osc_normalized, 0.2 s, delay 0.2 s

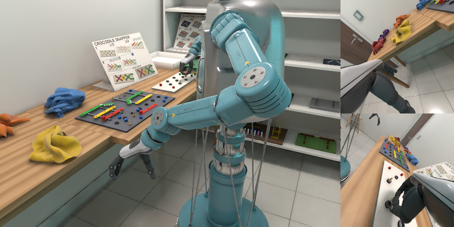R 213 -613 42, 8 7 -99, 76 64 11, 0, tips 18 36 106, 19 53 108, 7 44 67. L 348 400 28, 0 0 -100, -100 0 0, 96, tips 15 12 123, 21 -106 124, 4 -106 125. Base. Camera 185 1133 569, 6 -91 -41, -100 -7 0

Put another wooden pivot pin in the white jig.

[0.002, 0.000, -0.004, 0.000, 0.000, 0.000, 1.00, 0.000, 0.000, 0.000, 0.000, 0.000, 0.000, 0.000, 0.000, 0.000, 0.000, 0.000, 0.000, 0.000, 0.000, 0.000, -1.00, 0.000, 0.000, 0.000, 0.000, 0.000, 0.000, 0.000, 0.000, 0.000, 0.000, 0.000, 0.000]
